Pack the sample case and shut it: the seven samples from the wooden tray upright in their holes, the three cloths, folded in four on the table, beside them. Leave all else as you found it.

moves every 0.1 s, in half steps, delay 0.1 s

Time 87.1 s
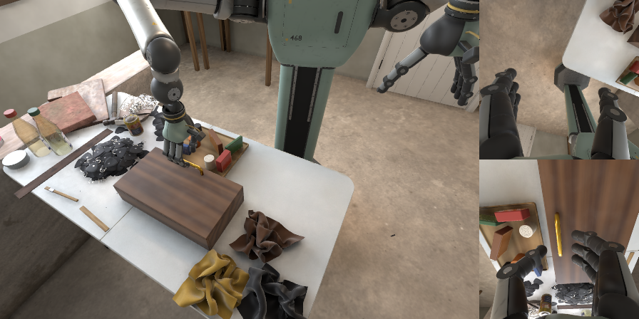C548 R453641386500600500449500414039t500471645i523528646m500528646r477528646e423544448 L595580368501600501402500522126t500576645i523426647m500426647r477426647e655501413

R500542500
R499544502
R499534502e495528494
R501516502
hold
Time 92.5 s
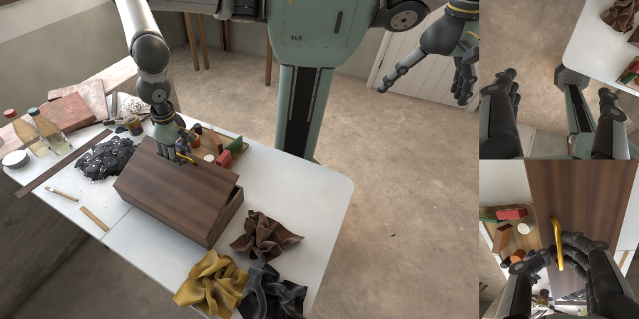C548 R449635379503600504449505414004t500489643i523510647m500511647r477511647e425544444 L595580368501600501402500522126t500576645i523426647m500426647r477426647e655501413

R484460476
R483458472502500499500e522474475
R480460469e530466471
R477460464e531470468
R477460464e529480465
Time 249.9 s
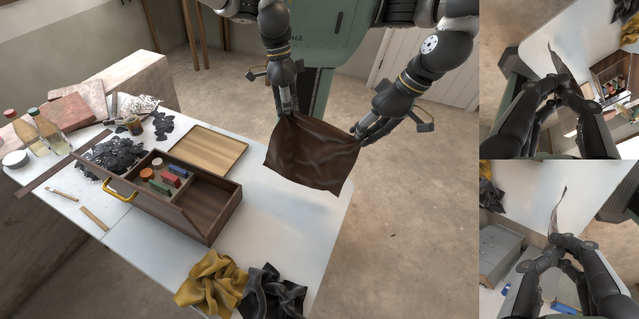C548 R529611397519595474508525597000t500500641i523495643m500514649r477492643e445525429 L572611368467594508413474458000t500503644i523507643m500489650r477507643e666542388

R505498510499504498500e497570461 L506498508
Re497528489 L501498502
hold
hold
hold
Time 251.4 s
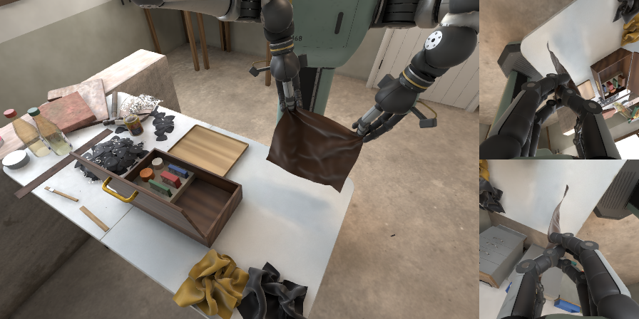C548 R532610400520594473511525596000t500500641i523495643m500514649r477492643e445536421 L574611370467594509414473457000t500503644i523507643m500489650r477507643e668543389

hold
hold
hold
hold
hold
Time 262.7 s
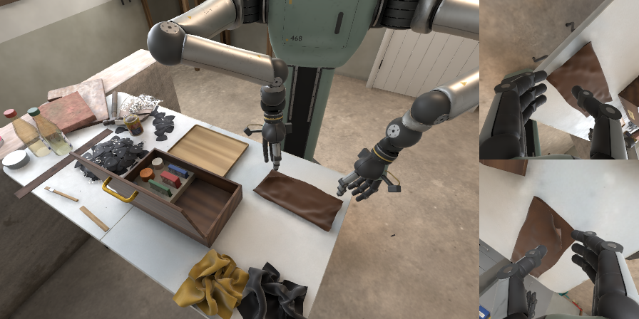C548 R522663394504594466492534594040t500471645i523528647m500528646r477528646e453565408 L577664362467594491409466475040t500530645i523472647m500472647r477472647e666561384

Rt500493502i500512502m500506502r500511503
Rt500478504i500537501m500521504r500534502
Rt500463502i500553495m500534502r500553495
Rt500463499i500559482m500535499r500559482
Rt500470496i500542481m500528496r500543481
Rt500484496r500522488
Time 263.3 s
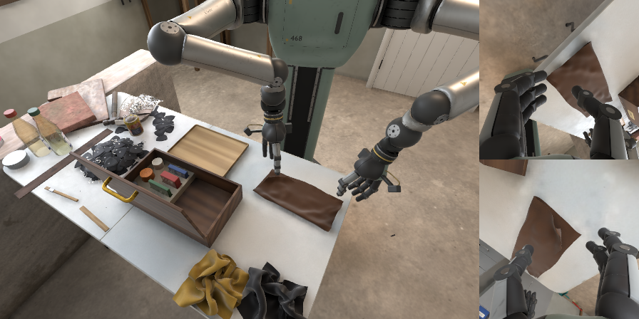C548 R522663394504594466492534594099t500441649i523578645m500558650r477577644e454565408 L577664362467594491409466476040t500530645i523472647m500472647r477472647e665561384

Rt500491497i500510493m500507498r500510493
Rt500496499r500504496
Rt500500499m500498500
R499500502502500501500t500505500m500495500
R502500501504500501500t500509500m500491500
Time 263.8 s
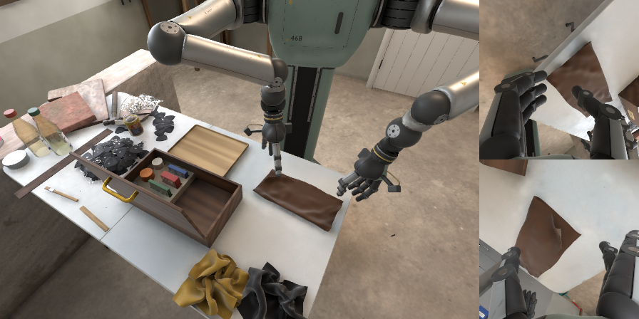C548 R522663394504594466492534594126t500425645i523601631m500573647r477601630e454565408 L577664362467594491409466476040t500530645i523472647m500472647r477472647e665561384

R502502499506500502500t500510500i500502498m500490500
R503504497506500500500t500510500m500490500
R503504497506500500500t500508500m500490500
R502504499508500500500t500506500m500489500
R502504499508498500500t500506499m500489500
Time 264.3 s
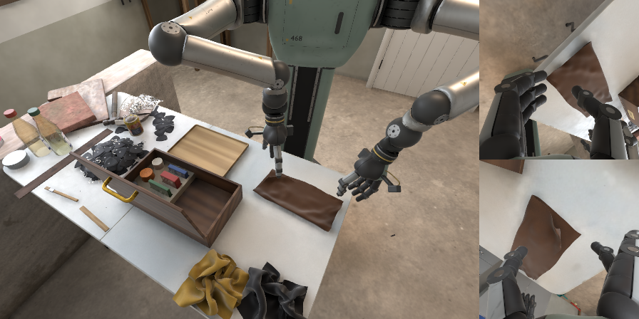C548 R523664393503596471492529595102t500439646i523600631m500559647r477602629e454566408 L577664362467594491409466476040t500530645i523472647m500472647r477472647e665561384

R503506497506498500500t500506499m500489500
R503506497506500500500t500507499m500489500
R503504497508500500500t500508500m500488500
R502504499508500500500t500508500m500488500
R502506499508500500500t500509500m500488500
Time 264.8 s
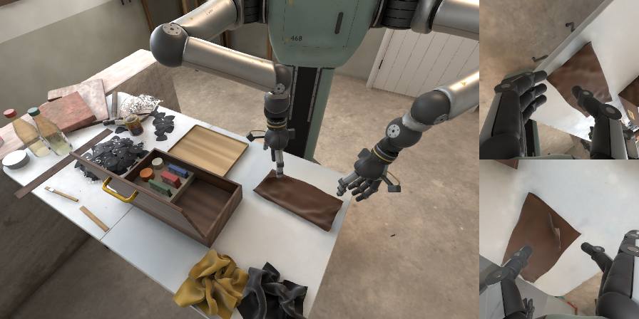C548 R524666392502598478491522597077t500447645i523600631m500542647r477602629e455566407 L577664362467594491409466476040t500530645i523472647m500472647r477472647e665561384

R502506499506500500500t500509500m500488500
R503504497506500500500t500509500m500495500
R503504497508498502500t500509500m500495500
R503504497508498502500t500509500m500496500
R502504499506500500500t500511500
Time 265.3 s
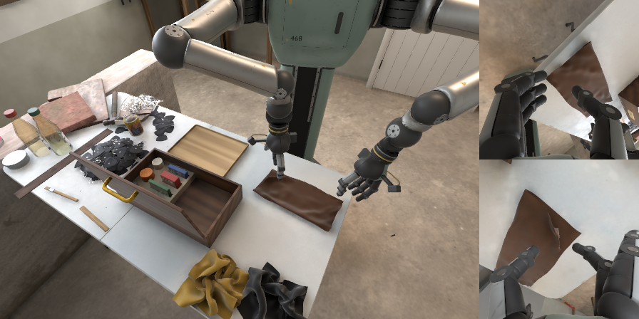C548 R525667391501599486490514598053t500459645i523600631m500529647r477602629e457567406 L577664362467594491409466476040t500530645i523472647m500472647r477472647e666561384

R501504498506500500500t500512500
R501504498508500500500t500503499i500502498m500494498r500500501
R503504497508500500500t500501500m500500499
R503506497506500500500t500502500m500501500
R503506497506500500500t500504500m500498500
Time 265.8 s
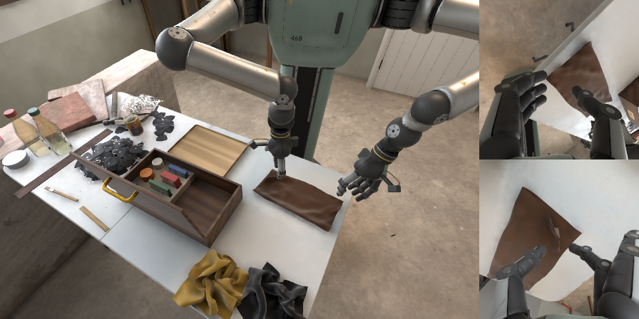C548 R525669390501600493490507599037t500469645i523600632m500523646r477603629e459568405 L577664362467594491409466476040t500530645i523472647m500472647r477472647e666561384

R502504499508500500500t500510498i500500499m500488497r500497502
R501504498508498500500t500502500i500503497m500501501r500500499
R501504498t500501500m500504501r500501499
R500502500504500501500i500504496
R501500502
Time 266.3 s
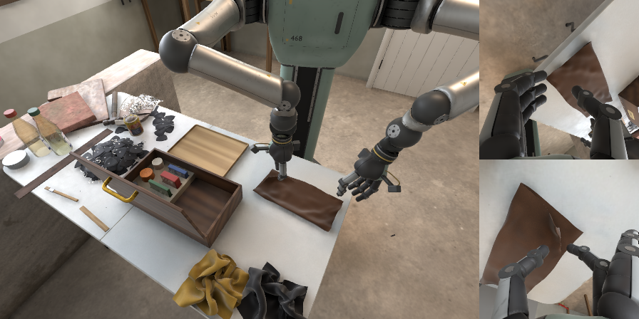C548 R526670389501600499489501599030t500474645i523598633m500522646r477601630e460569404 L577664362467594491409466476040t500530645i523472647m500472647r477472647e666561384

Ri500504496
Ri500504496m500501500
R498500501
hold
Ri500504496
R499498502
hold
hold
Ri500504496
hold
R498500501
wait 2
Ri500504497
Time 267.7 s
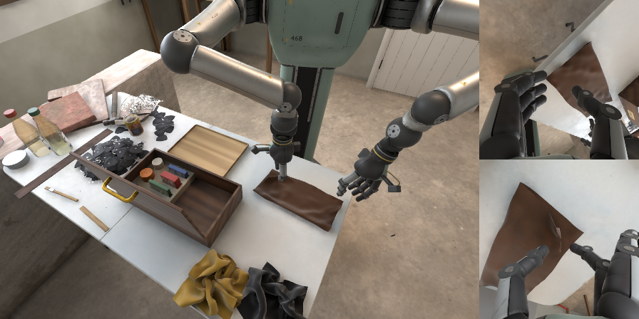C548 R526671389500600500490500599034t500474645i523597634m500525647r477603629e461569404 L577664362467594491409466476040t500530645i523472647m500472647r477472647e666561384

hold
R498498501
R496498501498492499500i500504496
R494498500498484499500
R490498497496476499500i500504497
R489498497497470497500i500503498
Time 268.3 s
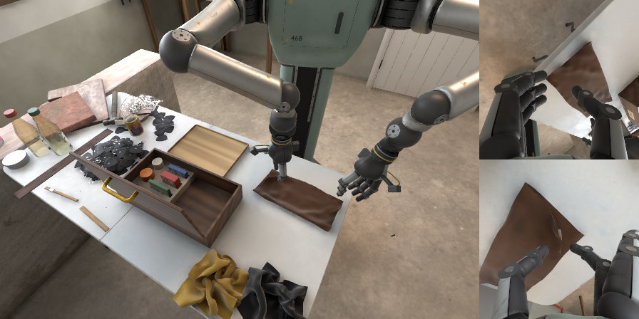C548 R525671389500600500482500598034t500474645i523599632m500525647r477603629e460569404 L577664362467594491409466476040t500530645i523472647m500472647r477472647e666561384

R487498496497466497500i500504497
R487498496496466499500i500501499e490488505
R487500496494466498500e490486505
R487500496496466499500e488494507
R487500496497468497500e484498510
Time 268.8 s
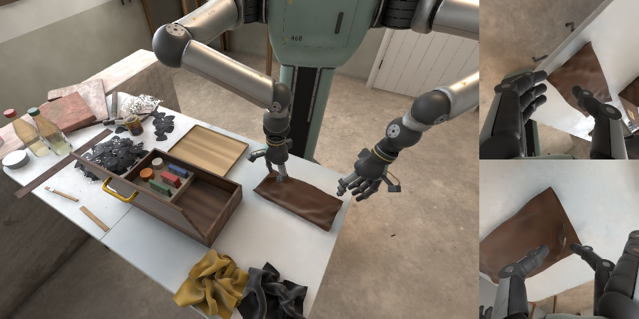C548 R522671387503600497452504588034t500474645i523602629m500525647r477603629e457566406 L577664362467594491409466476040t500530645i523472647m500472647r477472647e666561384

R487500496497468497500e484496510
R489502497494466498500e489494507
R489504495494468498500
R493508496496474499500
R494510498498482499500
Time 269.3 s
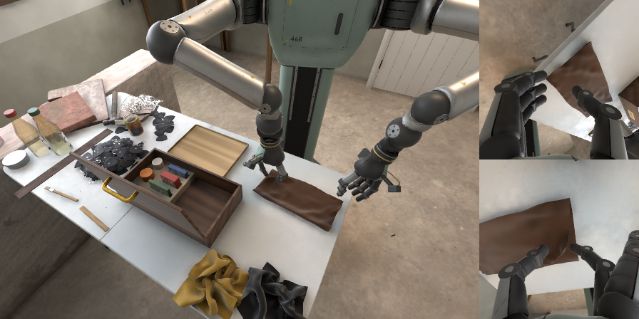C548 R519672385506600495428508569034t500474645i523602629m500525647r477603629e453565408 L577664362467594491409466476040t500530645i523472647m500472647r477472647e666562384

R498512501
R499512502500498500500
R501508502
R502506501
hold
